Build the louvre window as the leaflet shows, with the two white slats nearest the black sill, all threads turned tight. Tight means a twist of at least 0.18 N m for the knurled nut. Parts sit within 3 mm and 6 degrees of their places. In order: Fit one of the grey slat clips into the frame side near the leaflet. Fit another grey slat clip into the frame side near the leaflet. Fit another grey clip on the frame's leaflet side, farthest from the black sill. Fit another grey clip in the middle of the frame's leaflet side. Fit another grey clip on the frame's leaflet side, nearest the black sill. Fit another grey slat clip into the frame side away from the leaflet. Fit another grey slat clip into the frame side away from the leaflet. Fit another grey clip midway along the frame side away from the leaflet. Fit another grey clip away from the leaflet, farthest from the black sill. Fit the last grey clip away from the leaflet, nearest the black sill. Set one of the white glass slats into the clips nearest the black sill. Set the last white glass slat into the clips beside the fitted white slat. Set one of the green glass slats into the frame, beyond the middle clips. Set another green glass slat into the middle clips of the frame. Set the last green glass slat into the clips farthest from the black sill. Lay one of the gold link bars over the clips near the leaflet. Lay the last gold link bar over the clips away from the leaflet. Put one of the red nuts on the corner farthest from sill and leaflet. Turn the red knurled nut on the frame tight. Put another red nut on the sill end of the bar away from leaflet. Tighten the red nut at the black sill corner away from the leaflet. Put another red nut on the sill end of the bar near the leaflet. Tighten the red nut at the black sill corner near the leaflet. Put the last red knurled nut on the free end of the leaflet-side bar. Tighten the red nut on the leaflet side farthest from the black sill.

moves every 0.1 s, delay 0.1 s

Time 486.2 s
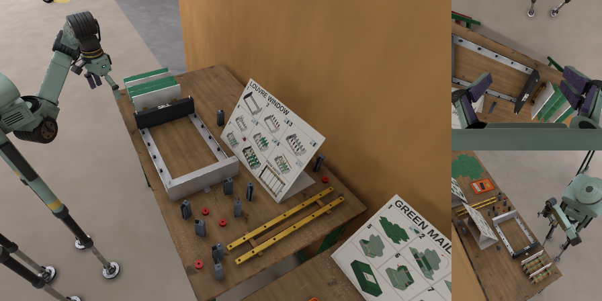C547 R394649459500600500421500561120e341632518

hold
R500497500
R500491500e500491500
R500485500e500484500
R500485500e500484501
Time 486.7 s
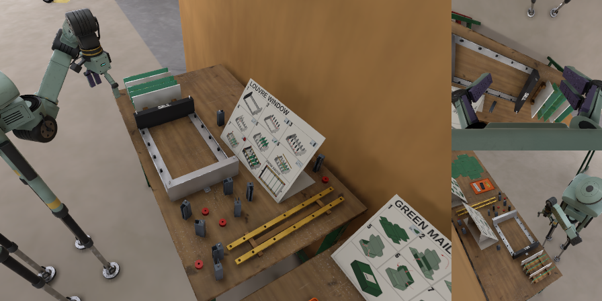C547 R394647460500600500421500561120e341631518

R500491500e500490501
hold
hold
hold
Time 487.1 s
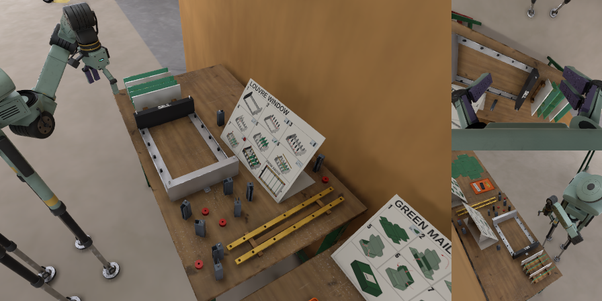C547 R394644459500600500421500561120e341626519

hold
R499512501
R497527503500501500460
R496543506500502500460
R495553507500502500460
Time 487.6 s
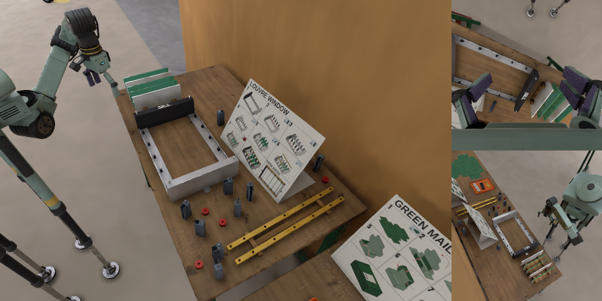C547 R393649460500600500421500562120e341629521

R495558507500502500460
R495559506500502500460e482523514
R495554506499502500460e476514510
R495549506500502500460e481515509
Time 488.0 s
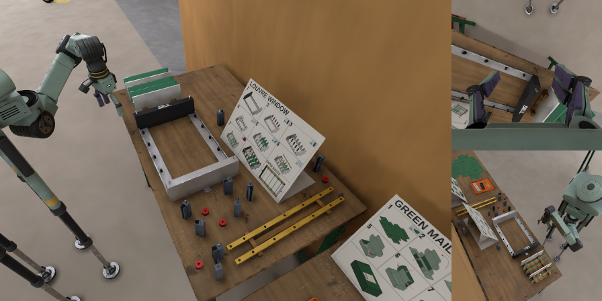C547 R391673463500600500423500564093e336641528

R496540505500502500460
R497529504500501500467
R499514502
hold
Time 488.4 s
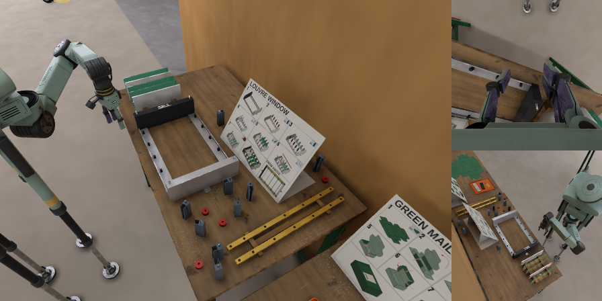C547 R390690465500600500425500566057e331648531

hold
hold
hold
B502497498
B506493494
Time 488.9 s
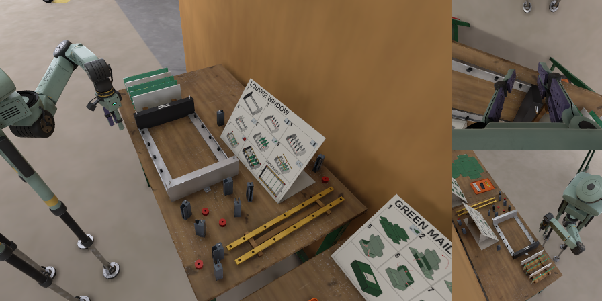C547 R390691465500600500425500566042e331649531

B511487490
R501501500 B515482486
B519478482
B522473479
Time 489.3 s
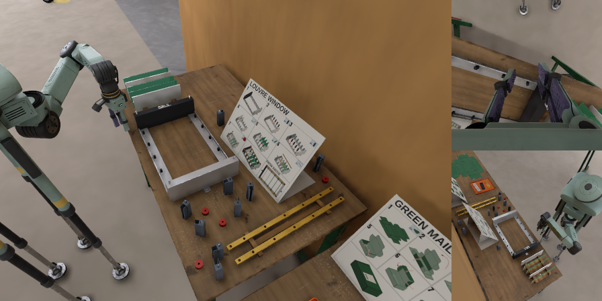C547 R398691462500600500427500568042e341649530

B526468475
B529464472
B532462470
B533459468
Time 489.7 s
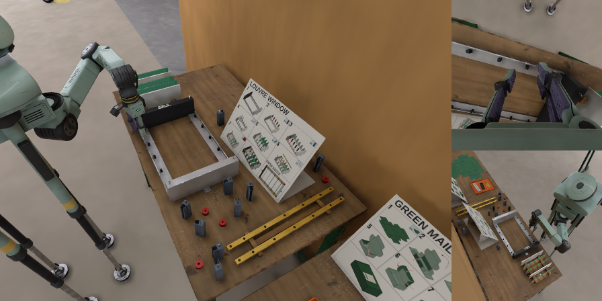C547 R418691454500600500432500573042e366649526

R500500500 B535457466
B536455465
B537454464
B537454464
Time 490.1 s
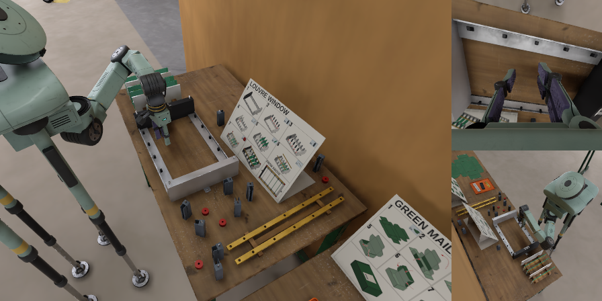C547 R446691441500600500439500579042e401648517

B536455464
B535456466
B534458467
B532460469
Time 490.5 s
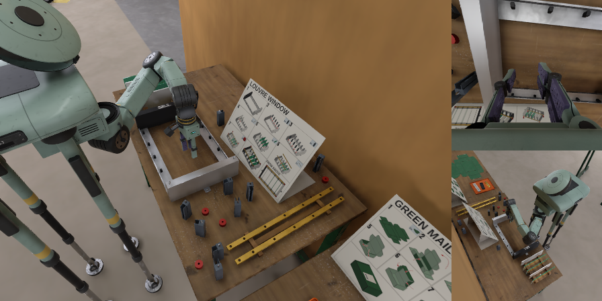C547 R473691424500600500448500585042e437648504

B530463471
B526468475
B523472477
B519477481
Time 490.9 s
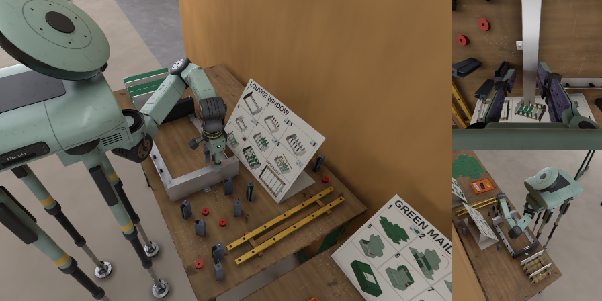C547 R495691408500600500455500589042e465648491

B516481485
B512486489
B508491493
hold
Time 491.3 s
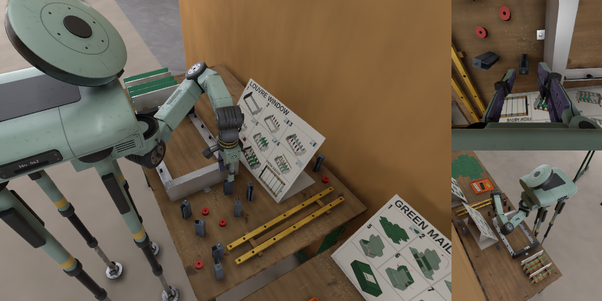C547 R506691398500600500460500591042e480648483

hold
hold
hold
hold
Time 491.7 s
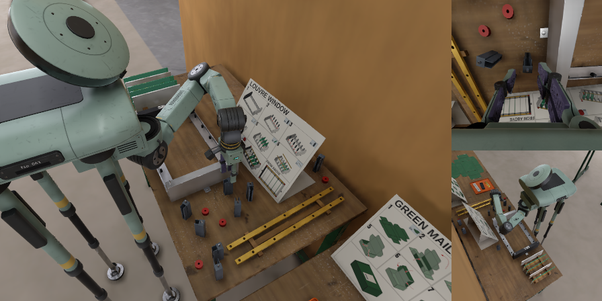C547 R507691397500600500460500592042e482648482

hold
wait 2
R501514501500502500491
R501528502500503500500
R500532502
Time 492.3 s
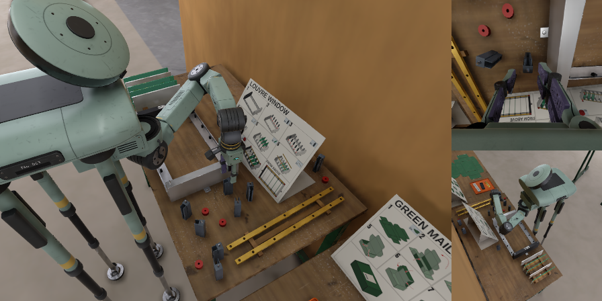C547 R507693397500600500461500592042e482650482

R500525501500501500463
R500515500
R500505500
hold
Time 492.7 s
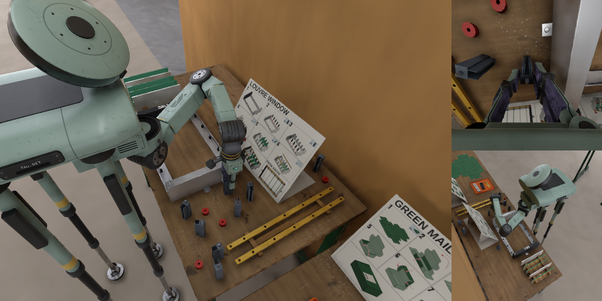C547 R507704398500600500463500593023e483655484

hold
hold
R500498500
R500487500
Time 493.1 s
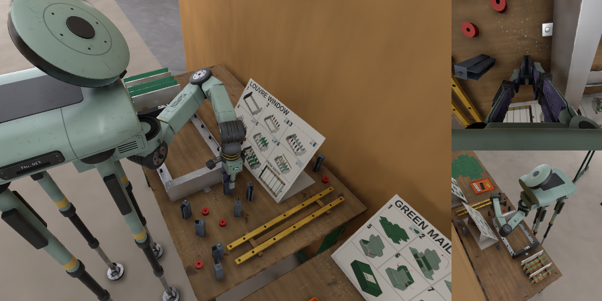C547 R507704398500600500463500593021e483655484

R500472500
R500455500
R499447503
R495449515e483478502
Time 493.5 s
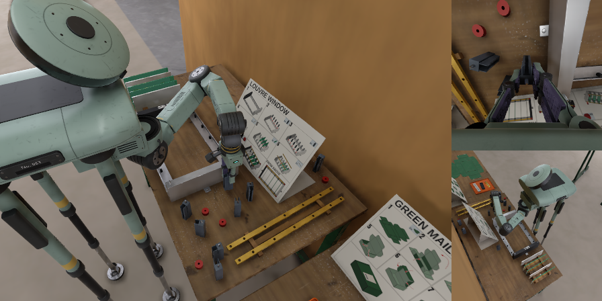C547 R507693398500600500463500593021e482650483

R489459531500499501500e461479513
R484477546e443490523
R480493556500498501500e430500526
R479504559e422504522
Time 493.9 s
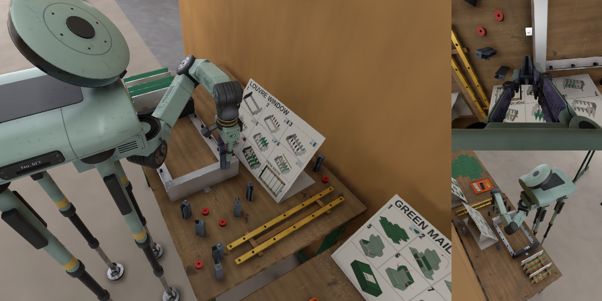C547 R504676410500600500462500592021e467643488

R479507559501498500500e416499513
R479510558501498500500e416498504
R479513559501498500500e419500496
R479515559e425502490
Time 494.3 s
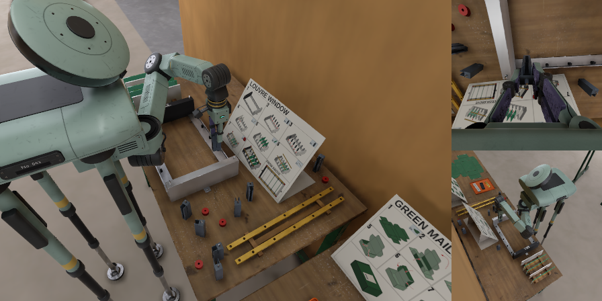C547 R495678434500600499459501591021e433644494

R479514558501498500500e436505487
R480514558e445504484
R480515558501498501500e452501482
R480514558e461502483
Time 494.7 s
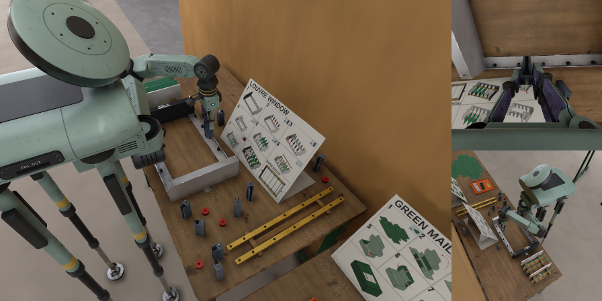C547 R487684459500600499457501590021e405647490

R480514558501498500500e467510487
R482515551
R485516543501498500500
R492516526
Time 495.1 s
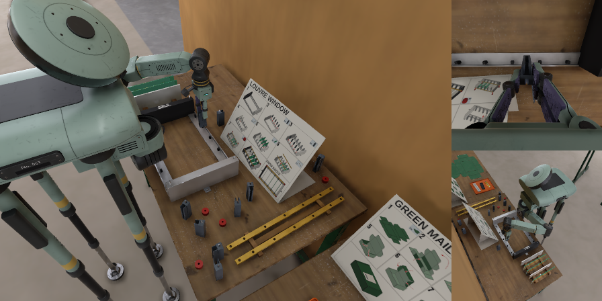C547 R479691482500600499455501589021e391651485

R496516512
R499511503
hold
hold
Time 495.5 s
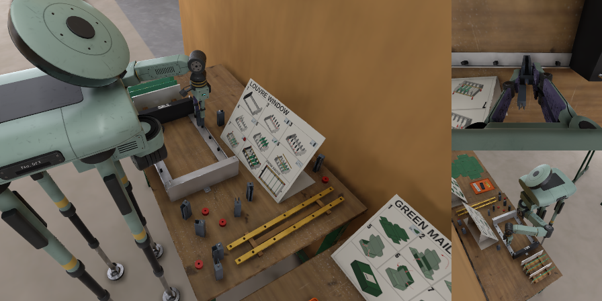C547 R476697489500600500454500589021e388656485

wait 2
R501500500
hold
R501500500
hold
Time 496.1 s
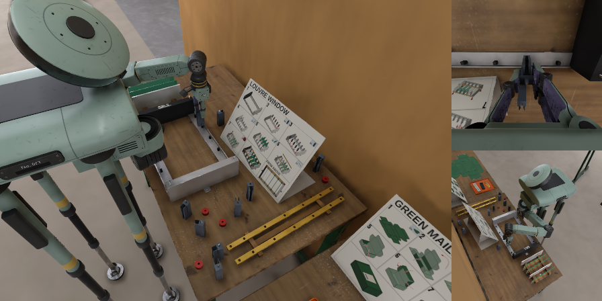C547 R476697489500600500454500589021e389656485

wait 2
R500501500
R500503500
R500504500
R499504500
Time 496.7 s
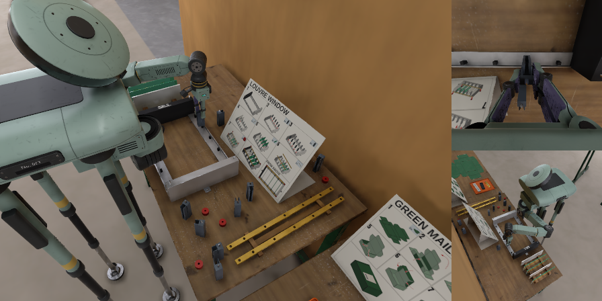C547 R477697489500600500454500589021e389656485

R499504500
R500505500
R500505500
R500504500
